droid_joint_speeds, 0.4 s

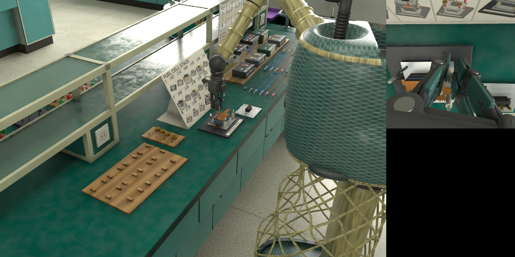R joints 136 54 6 125 89 41 -94, 531 -417 908, 0 0 -100, -56 -83 0, 13. Torso joints 759. Base. Camera 233 1411 1934, 19 -82 -53, -97 -22 0

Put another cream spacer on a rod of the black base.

[-0.11, -0.02, 0.03, -0.03, -0.05, -0.05, 0.05, 0.79, 0.000, 0.000, 0.000, 0.000]
